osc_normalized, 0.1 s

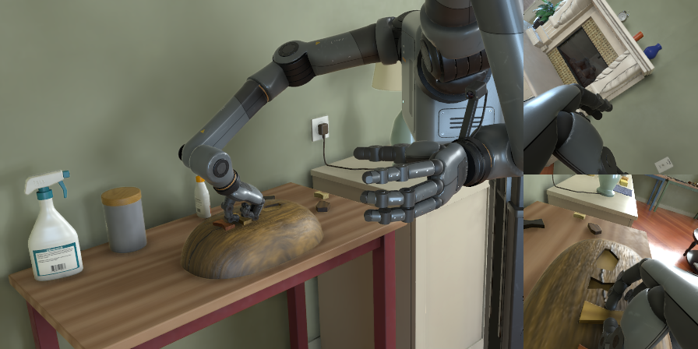R 517 -171 91, 22 -26 -94, -85 -53 -6, 3, tips 17 31 108, 25 56 109, 6 45 64, -14 43 57. L 236 511 421, 100 5 3, 5 -100 7, 96, tips 17 13 122, 29 -106 123, 6 -107 125, -18 -107 121. Base. Camera 272 1251 649, 12 -95 -29, -99 -11 -7

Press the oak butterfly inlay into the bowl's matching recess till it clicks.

[0.000, 0.000, -0.014, 0.000, 0.000, 0.000, 1.00, 0.006, 0.000, -0.006, 0.000, -0.006, -0.006, 0.000, 0.000, 0.000, 0.000, 0.000, 0.000, 0.000, 0.000, 0.000, 0.000, 0.000, 0.000, -1.00, 0.000, 0.000, 0.000, 0.000, 0.000, 0.000, 0.000, 0.000, 0.000, 0.000, 0.000, 0.000, 0.000, 0.000, 0.000]
